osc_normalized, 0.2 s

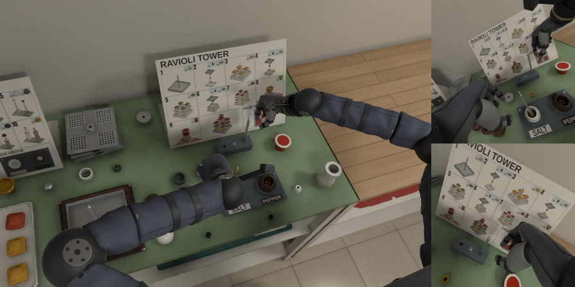R 672 -147 129, -5 24 -97, 100 -4 -6, 9, tips 15 30 124, 15 65 125, 6 43 74, -10 40 66, -21 39 60. L 511 45 167, 3 -21 -98, -100 -5 -2, 19, tips 15 -23 124, 16 -71 126, 7 -44 74, -10 -40 66, -22 -39 59. Base. Camera 158 266 1015, 46 -24 -85, -35 -93 7

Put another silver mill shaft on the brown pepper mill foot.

[0.004, 0.031, -0.017, 0.000, 0.000, 0.000, 0.73, 0.000, 0.000, 0.000, 0.000, 0.000, 0.000, 0.000, 0.000, 0.000, 0.000, 0.000, 0.000, 0.000, 0.000, 0.000, 0.000, 0.000, 0.000, 0.000, 0.000, 0.000, 0.60, 0.000, 0.000, 0.000, 0.000, 0.000, 0.000, 0.000, 0.000, 0.000, 0.000, 0.000, 0.000, 0.000, 0.000, 0.000, 0.000, 0.000, 0.000]
